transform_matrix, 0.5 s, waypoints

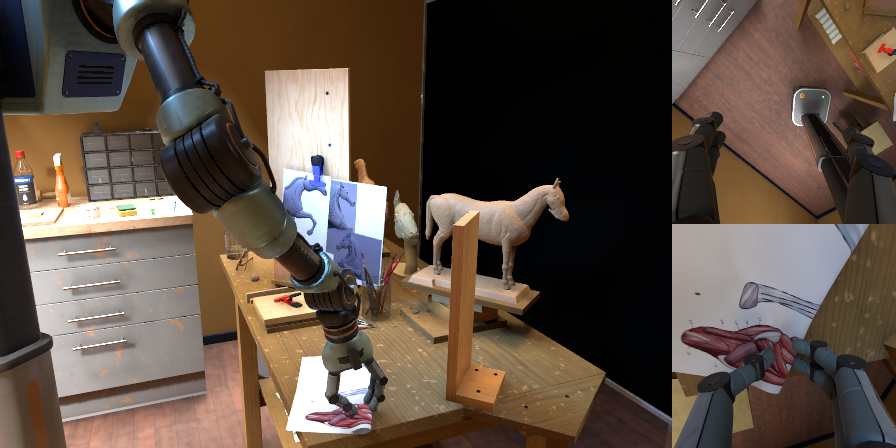R 199 -528 804, 17 -16 -97, 70 -68 23, 18, tips 0 -18 145, 12 17 147, -12 17 147. L 313 327 1377, 0 0 -100, 0 -100 0, 126, tips 0 75 145, 12 -74 147, -12 -74 147. Camera -561 -846 1353, 87 42 -25, 43 -90 -1
right matrix: 0.696 0.698 0.167 0.199 0.718 -0.677 -0.161 -0.528 0.001 0.232 -0.973 0.804; gripper: 0.018; thumb: 0.000 -0.018 0.145; index: 0.012 0.017 0.147; middle: -0.012 0.017 0.147
left matrix: 1.000 0.000 -0.001 0.313 0.000 -1.000 0.000 0.327 -0.001 0.000 -1.000 1.377; gripper: 0.126; thumb: 0.000 0.075 0.145; index: 0.012 -0.074 0.147; middle: -0.012 -0.074 0.147

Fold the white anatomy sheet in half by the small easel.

right matrix: 0.702 0.713 0.004 0.200 0.713 -0.701 -0.010 -0.529 -0.005 0.010 -1.000 0.790; gripper: 0.019; thumb: 0.000 -0.019 0.146; middle: -0.012 0.016 0.146
left matrix: 1.000 0.000 -0.003 0.313 0.000 -1.000 0.001 0.326 -0.003 -0.001 -1.000 1.377
